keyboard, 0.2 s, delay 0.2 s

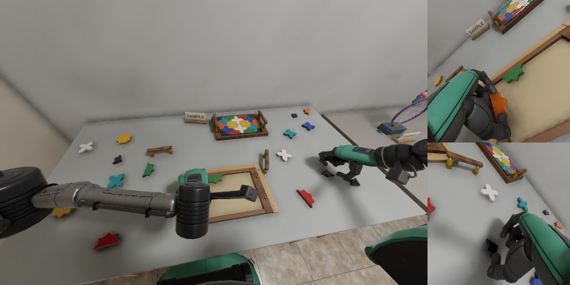R 424 430 270, 1 100 1, -53 0 85, 19, tips 16 23 106, 17 70 107, 6 43 74, -10 40 66, -21 39 59. L -27 424 179, 0 100 -1, 16 -1 -99, 25, tips 16 -20 107, 16 -74 108, 6 -45 63, -10 -42 56, -22 -42 51. Base. Head -9 39. Camera 456, 2 74 68, 100 -2 0

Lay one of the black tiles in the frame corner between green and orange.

R> a1 f12 x1 L> a1 f8 s1 e1 x15
